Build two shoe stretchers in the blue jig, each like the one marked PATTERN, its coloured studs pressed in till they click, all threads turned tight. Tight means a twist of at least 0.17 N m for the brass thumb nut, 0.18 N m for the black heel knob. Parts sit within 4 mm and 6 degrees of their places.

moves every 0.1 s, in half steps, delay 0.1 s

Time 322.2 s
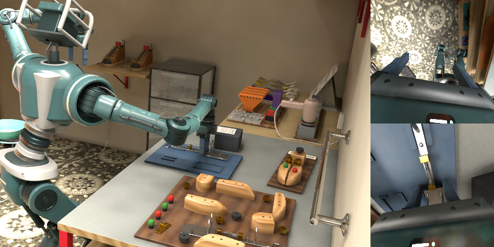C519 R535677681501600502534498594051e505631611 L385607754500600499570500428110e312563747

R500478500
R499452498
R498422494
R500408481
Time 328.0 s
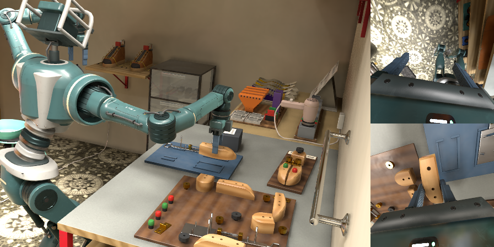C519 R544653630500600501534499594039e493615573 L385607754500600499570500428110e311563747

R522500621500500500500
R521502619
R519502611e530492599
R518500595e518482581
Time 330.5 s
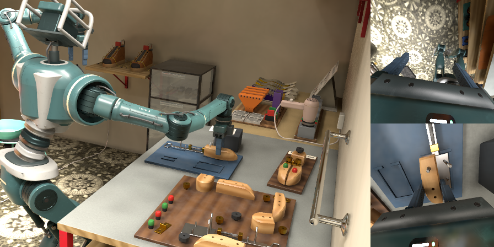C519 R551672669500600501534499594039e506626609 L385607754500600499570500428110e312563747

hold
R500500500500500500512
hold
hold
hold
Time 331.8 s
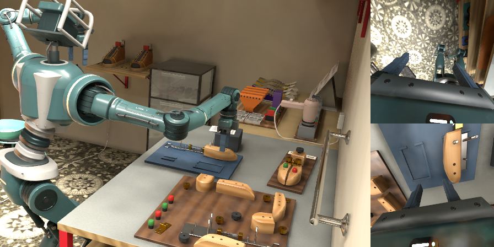C519 R554660649500600500533500594051e504621597 L385607754500600499570500428110e312563747

R515500379
R515500379
R515500379500498500500
R513502383
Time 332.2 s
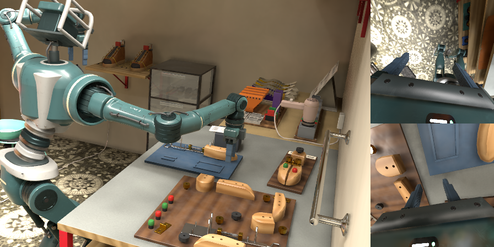C519 R557660623500600500533500594051e498618580 L385607754500600499570500428110e312563747

R513508390
R511514405
R510518430
R505522456
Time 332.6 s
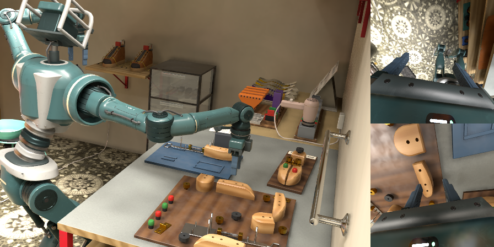C519 R560662601500600500532500595051e492614570 L385607754500600499570500428110e311563747

R502520477
hold
hold
hold
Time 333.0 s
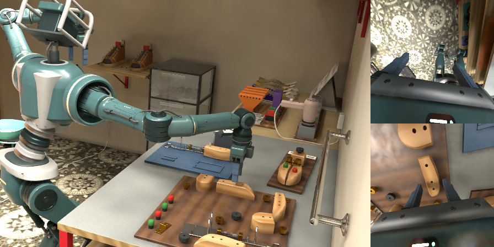C519 R560665597500600500532500595051e490614569 L385607754500600499570500428110e311563747

hold
hold
R499502503
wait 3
R502516499
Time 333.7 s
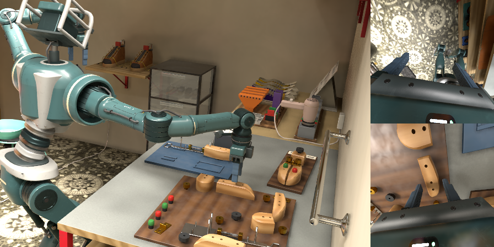C519 R560666597500600500532500595051e490614569 L385607754500600499570500428110e312563747

R503532498
R502536499
R501530497
R499518498
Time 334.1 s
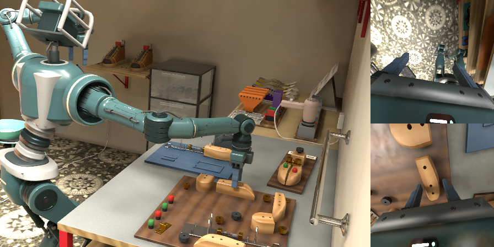C519 R561672597500600500532500595051e491614569 L385607754500600499570500428110e312563747

hold
hold
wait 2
R500498500500500500477
hold
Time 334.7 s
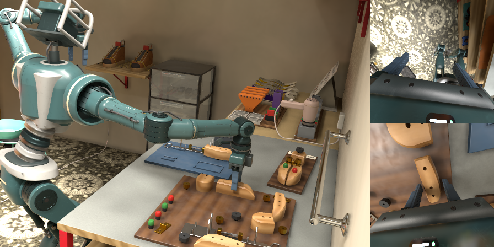C519 R560673597500600500532500595051e490615569 L385607754500600499570500428110e312563747

R500500500
hold
R500496500
R501478502
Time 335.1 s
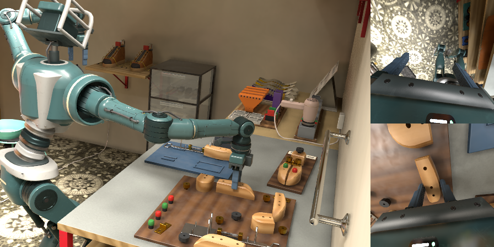C519 R560673597500600500532500595040e490615569 L385607754500600499570500428110e312563747

R502452506
R499424524
R496412550
R495426581501502502500
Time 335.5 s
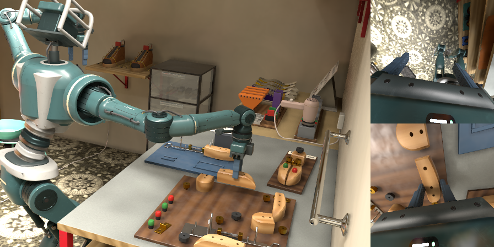C519 R560661600500600500532500595039e491614570 L385607754500600499570500428110e312563747

R494452606
R492476619
R491490624
R491498624
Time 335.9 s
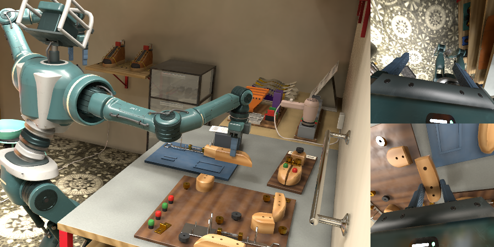C519 R559652623499600500533500594039e498616580 L385607754500600499570500428110e312563747

R492500626500502500500
R492500626
R492500626
R491500624502500499500
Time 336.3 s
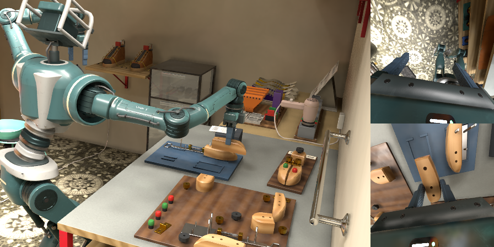C519 R557652650499600500534500594039e505619598 L385607754500600499570500428110e312563747

R491500620
R492500607
R495502589
R498510556
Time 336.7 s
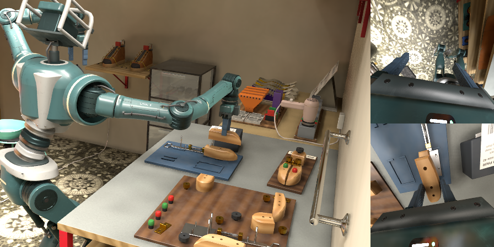C519 R555652674499600500534500594039e507619618 L385607754500600499570500428110e312563747

R498516527
R500512507
hold
hold
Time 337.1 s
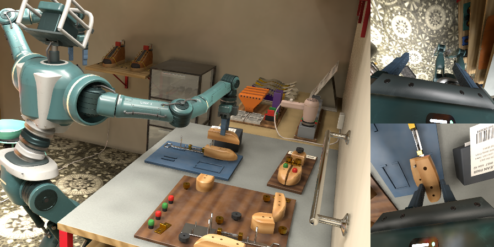C519 R555654680499600501534500594039e507619625 L385607754500600499570500428110e312563747

hold
R500500500
hold
R499500498500502500500
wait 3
R500504500500498500500
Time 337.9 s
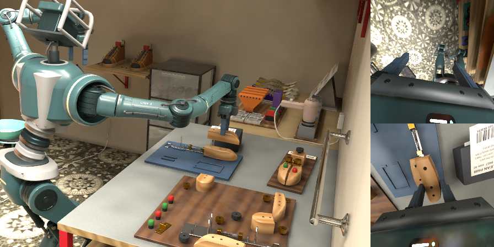C519 R555654679499600501535499594039e507619624 L385607754500600499570500428110e312563747

R500508500
R500512500
R500516500
R500528500
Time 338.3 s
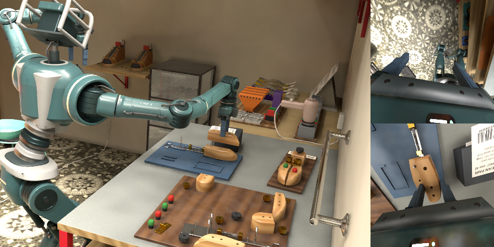C519 R555656680499600501534499594039e507620624 L385607754500600499570500428110e312563747

R500540500
R500544500
R500542500
R500528500
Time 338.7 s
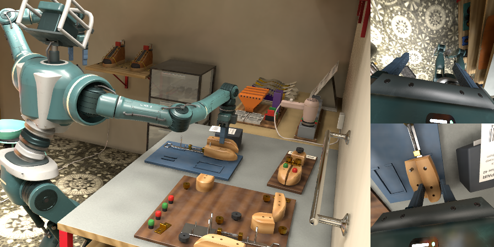C519 R555665680499600501534499594039e507623623 L385607754500600499570500428110e312563747

R500514500
hold
hold
hold
R500500500499500498530
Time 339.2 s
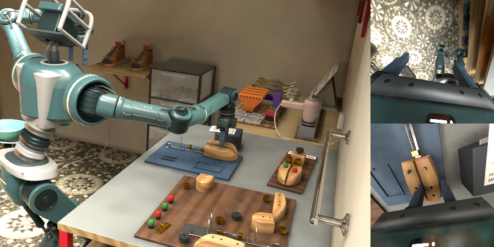C519 R555667680499600501534499594039e506625623 L385607754500600499570500428110e312563747

hold
R500500500500500500500
hold
hold
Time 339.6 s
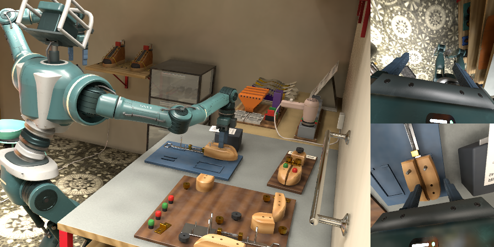C519 R555667680500600501534499594062e506625623 L385607754500600499570500428110e312563747

hold
R501490494500504500500
R502474485499512498500
R507466455500528496500
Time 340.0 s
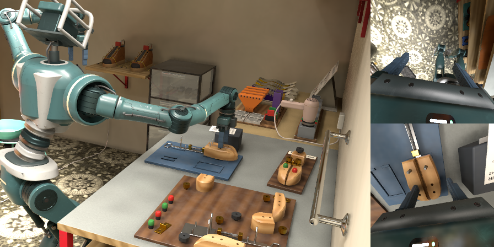C519 R555666679500600500536500593069e506625623 L385607754500600499570500428110e312563747

R514476418500550493500
R518488387502566489500
R519494377504572488500
R519498374504574488500
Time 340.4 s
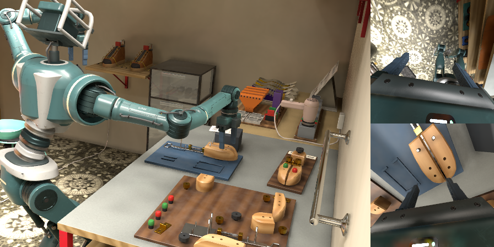C519 R558662660506600500569495572069e506624608 L385607754500600499570500428110e312563747

R519500374507574488500
R521498373509576487500
R520498371509576487500
R519498374511574488500
